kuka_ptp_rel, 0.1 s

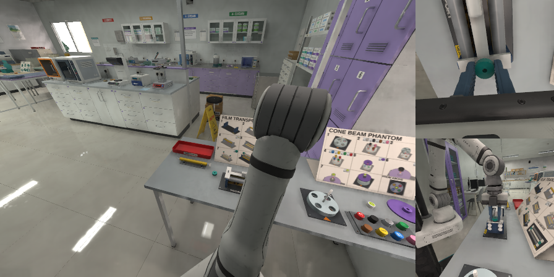R joints 63 14 118 0 48 77, 255 -389 94, 1 0 -100, 64 -77 1, 26. Torso joints 437. Base. Camera 0 105 638, 72 -42 -55, -51 -86 0

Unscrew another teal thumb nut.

PTP_REL {A1 -0.15, A2 -0.15, A3 0.20, A4 -0.38, A5 -0.34, A6 -11.48}
GRIP(20.7)
